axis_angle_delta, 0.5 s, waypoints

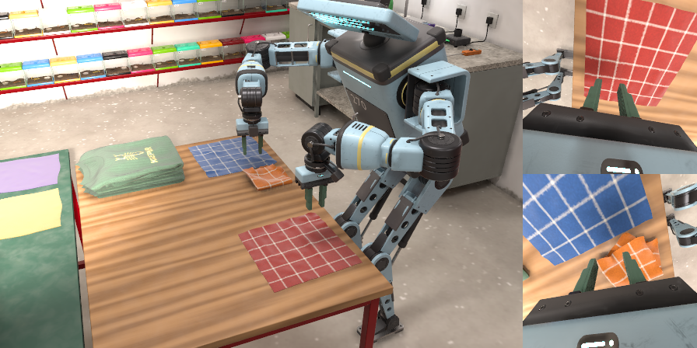R 476 -164 867, 1 0 -100, -97 23 -1, 45. L 456 295 910, 0 0 -100, 100 -1 0, 29. Base. Camera 1020 1329 1693, -31 -81 -50, -93 37 -2

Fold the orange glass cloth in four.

right position: -3.3 -0.6 -0.4; rotation: 0.02 0.01 -1.00 7.0; gripper: 4.9
left position: 0.0 0.0 0.0
base: 0.0 0.0 0.0
